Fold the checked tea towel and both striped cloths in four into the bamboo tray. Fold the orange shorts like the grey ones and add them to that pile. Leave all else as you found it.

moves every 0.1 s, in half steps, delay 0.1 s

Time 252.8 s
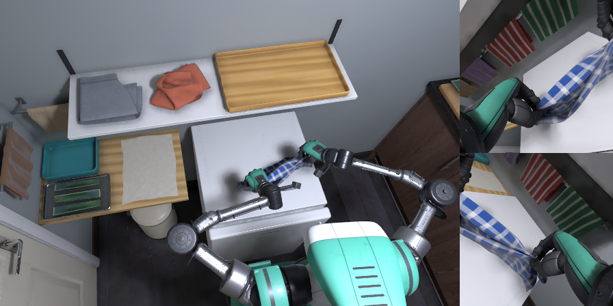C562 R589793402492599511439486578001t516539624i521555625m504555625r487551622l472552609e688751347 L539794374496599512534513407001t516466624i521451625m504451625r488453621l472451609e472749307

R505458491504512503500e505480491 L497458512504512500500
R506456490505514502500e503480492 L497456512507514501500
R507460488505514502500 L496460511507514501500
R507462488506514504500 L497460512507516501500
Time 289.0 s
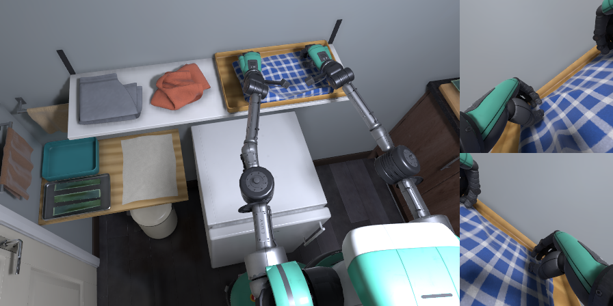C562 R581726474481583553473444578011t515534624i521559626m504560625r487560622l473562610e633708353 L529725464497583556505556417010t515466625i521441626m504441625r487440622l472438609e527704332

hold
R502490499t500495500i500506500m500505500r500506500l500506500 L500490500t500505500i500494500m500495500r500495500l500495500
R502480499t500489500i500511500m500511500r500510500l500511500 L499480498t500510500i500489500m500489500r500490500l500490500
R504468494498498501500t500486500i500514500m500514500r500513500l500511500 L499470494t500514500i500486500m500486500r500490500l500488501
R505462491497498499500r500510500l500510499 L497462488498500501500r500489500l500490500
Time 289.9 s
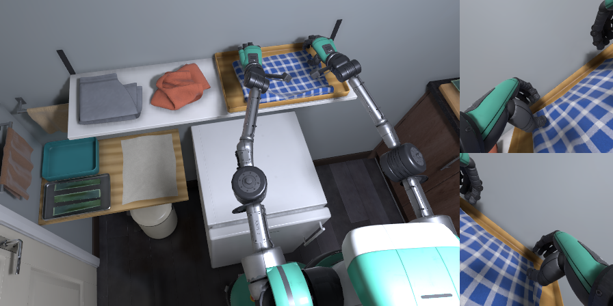C562 R582715471482584551471446579040t515520624i521574626m504575625r487575622l472577609e636704354 L528714461497584554505554416039t515481625i521426626m504426625r487425622l472423609e520699331

R521458465488492494500 L492458461487508500500
R526460461488492494500 L489460454487508500500
R527462458488492494500 L491462449487508500500
R527464454488492494500 L489464445487508500500
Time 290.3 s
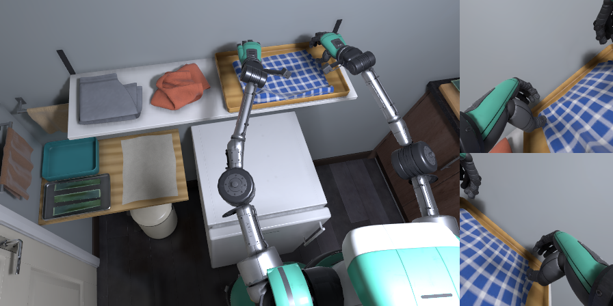C562 R587705463482589542465454582040t515519624i521574626m504575625r487575622l472577609e646701354 L526705451500589546500546411040t515481625i521426626m504426625r487425622l472423609e508694327

R527468451487492495500 L491468444487508500500
R530470452487492495500 L491470444487508500500e458480473
R528472453488492494500 L494474445487508500500
R529474455488492494500 L492474446487508502500
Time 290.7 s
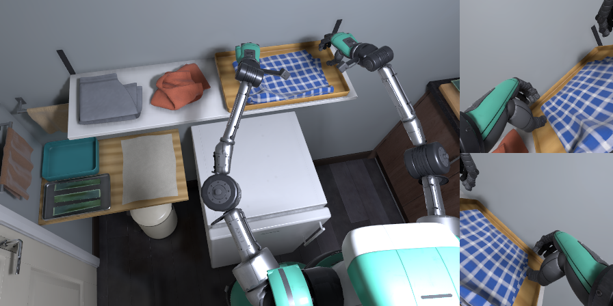C562 R592699454483592535460462583040t515519624i521574626m504575625r487575622l472577609e652701354 L525699441502592538495539408040t515481625i521426626m504426625r487425622l472423609e501692323

R529478455488492494500 L494476447487508502500
R527478456488492494500e531486491 L494478447489508501500
R527480454488494494500 L496480446489508501500
R527480451490494494500 L495480444487508502500
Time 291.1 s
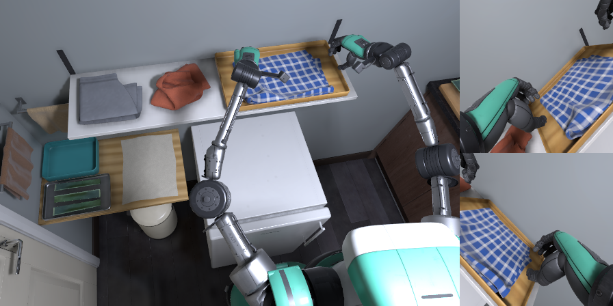C562 R598695444485595527453470583040t515519624i521574626m504575625r487575622l472577609e659699352 L523695429503595531489531405040t515481625i521426626m504426625r487425622l472423609e494689318

R527480451490494494500 L495480444487508502500
R527484451490492494500 L495484444487508502500
R526488457491494495500 L498488450489508501500e479490479
R523490465492496497500 L500490458491506500500e483488479
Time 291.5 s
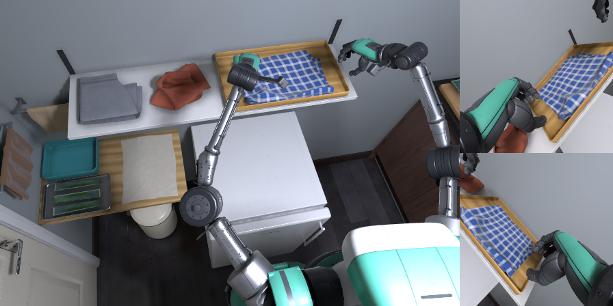C562 R604691434488597519449477583040t515519624i521574626m504575625r487575622l472577609e665697351 L523691417503597523484523404040t515481625i521426626m504426625r487425622l472423609e489688313

R516494474492496497500 L499494470494504501500e489490486
R511498481 L500496478e492500493
R505496491 L499496489
R501498497 L500500496497500499500
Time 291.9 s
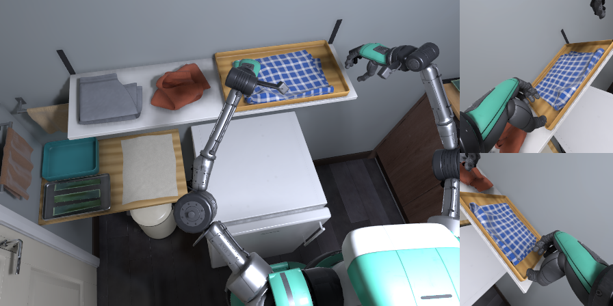C562 R608690428490598515446482582040t515519624i521574626m504575625r487575622l472577609e669697349 L522689410503598518481519404040t515481625i521426626m504426625r487425622l472423609e486687310

hold
hold
R500504491t500497500i500503500m500502500r500503500l500502500 L501502493503500501500t500501500i500498500m500499500r500499500l501499500
R502510481503502501500t500495500i500505500m500505500r500505500l500505500 L503508483504498500500t500505500i500495500m500495500r500495500l501495500
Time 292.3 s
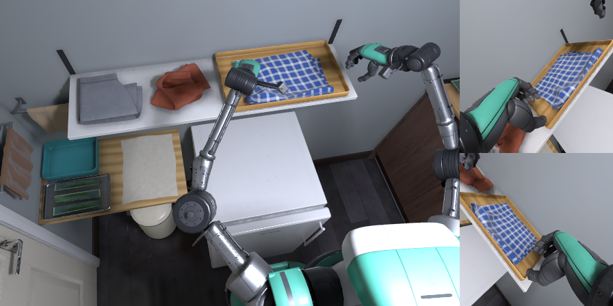C562 R608690427490598514446482582040t515519624i521574626m504575625r487575622l472577609e669697349 L522690409504598517481518403040t515481625i521426626m504426625r487425622l472423609e486687310

R503516470506504504500 L504516471506496499500
R503520461509506505500 L504520462508494498500
R505526451510508506500 L505526451511492499500
R506530444512510506500 L508530443513492498500
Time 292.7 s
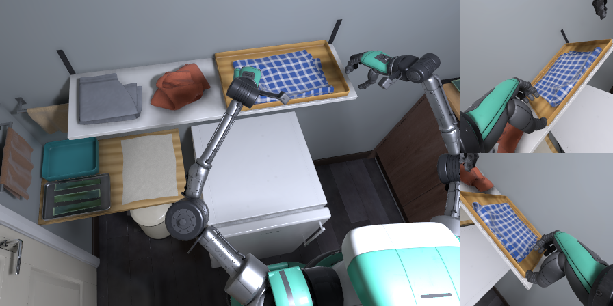C562 R608693422489598519448478583049t515515624i521579626m504579626r487579622l472582609e676702347 L523693405504598522483522404049t515485625i521421626m504421625r487420622l473419609e481690305

R504534438512510506500 L509532440514492498500
R504534438512508506500e555524462 L509532440514490498500
R504534440512508506500e555518458 L509534440513490498500e469516444
R505534442510508506500 L510534442511492499500e471514445
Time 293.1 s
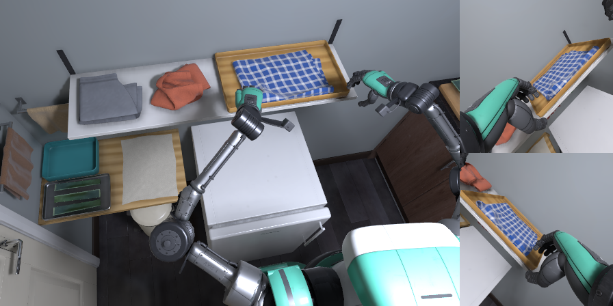C562 R609699410486595528456468584050t515515624i521579626m504580626r487580622l472582609e688708340 L525699393503595532490532406049t515485625i521421626m504421625r487420622l473418609e472695294

R503528447510508506500 L509526449511494499500e479508452
R503524456507506505500 L507524459508494498500e484510461
R502522468506504504500 L503520470506494499500
R501512479504504503500 L504512480504496500500
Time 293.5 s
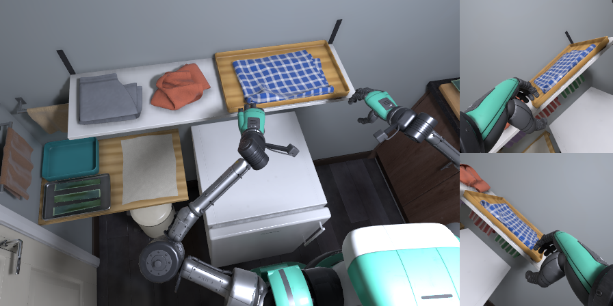C562 R610706399484592536462460583050t515515624i521579626m504580626r487580622l472582609e697711332 L527705382502592540496540409049t515486625i521421626m504421625r487420622l473418609e467698283

R500508491 L502508490
R499502498500500500500 L501504497
hold
hold
